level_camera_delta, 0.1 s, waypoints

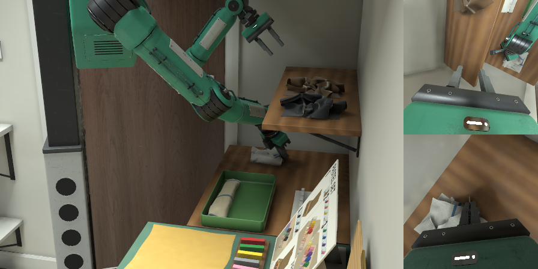R 304 802 1898, 43 86 28, 53 0 -85, 3. L 258 395 1917, 66 74 -16, -72 68 13, 40. Base. Camera 1629, 0 35 94, 100 1 0

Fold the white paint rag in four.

R498479510500503500501 L499500499500500500500 B500500500
